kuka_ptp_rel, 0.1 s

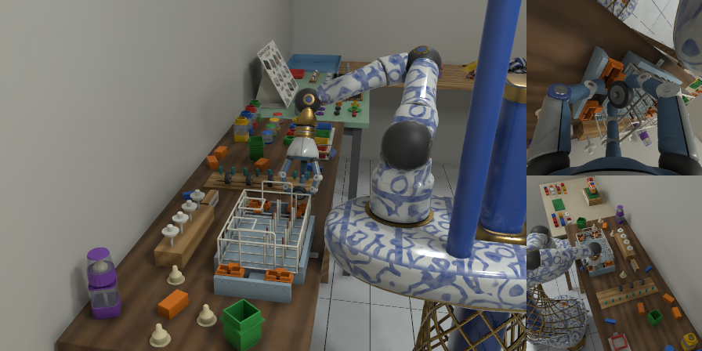R joints -77 -68 -97 129 -50 63 -80, 322 -118 91, -1 43 -90, -3 90 43, 38, tips 0 -24 144, 27 12 145, -26 11 145. Torso joints 583. Base. Camera 122 1087 686, 22 -89 -41, -97 -24 -1

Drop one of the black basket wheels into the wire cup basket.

PTP_REL {A1 -0.16, A2 -0.47, A3 -1.34, A4 -0.08, A5 -0.21, A6 -0.93, A7 -0.78}
GRIP(23.6)
